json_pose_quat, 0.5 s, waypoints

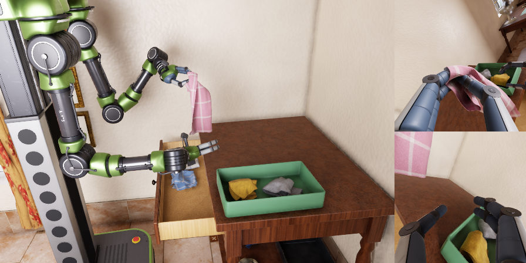R 563 -119 951, 86 50 -8, 47 -73 50, 49, tips 0 -34 145, 12 33 147, -12 33 146. L 523 63 1189, 76 -64 -11, -54 -51 -67, 0, tips 0 1 142, 12 -2 146, -12 -5 149. Base. Camera 369 -1182 1542, 12 89 -43, 99 -16 -5
{"right": {"position": [0.563, -0.119, 0.951], "rotation": [0.002, -0.636, -0.369, -0.677], "gripper": 0.049, "thumb": [0.000, -0.034, 0.145], "index": [0.012, 0.033, 0.147], "middle": [-0.012, 0.033, 0.146]}, "left": {"position": [0.523, 0.063, 1.189], "rotation": [0.011, -0.560, 0.493, -0.666], "gripper": 0.000, "thumb": [0.000, 0.001, 0.142], "index": [0.012, -0.002, 0.146], "middle": [-0.012, -0.005, 0.149]}, "base": [0.000, 0.000, 0.000]}

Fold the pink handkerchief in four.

{"right": {"position": [0.512, -0.049, 0.953], "rotation": [0.132, -0.648, -0.316, -0.681], "gripper": 0.050, "middle": [-0.012, 0.032, 0.146]}, "left": {"position": [0.555, 0.097, 1.254], "rotation": [0.030, -0.500, 0.511, -0.699], "thumb": [0.000, -0.024, 0.125], "index": [0.012, 0.022, 0.131], "middle": [-0.012, 0.024, 0.131]}}
